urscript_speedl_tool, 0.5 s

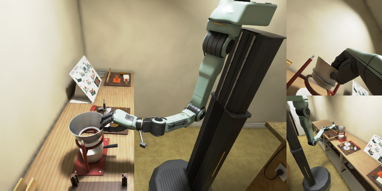R -151 572 592, -78 61 15, -60 -79 8, 0, tips 19 47 148, 31 65 150, 7 66 150, -14 52 67. Base. Camera 809, 4 53 85, 100 -7 0

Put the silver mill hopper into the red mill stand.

speedl(in_tool([-0.008, 0.005, 0.010, 0.15, 0.06, 0.00]), a=5)
rq_move(255)
set_thumb([0.000, 0.000, 0.000])
set_index([0.000, 0.000, 0.000])
set_middle([0.000, 0.000, 0.000])
set_ring([0.000, 0.000, 0.000])
set_base([0.000, 0.000, 0.000])
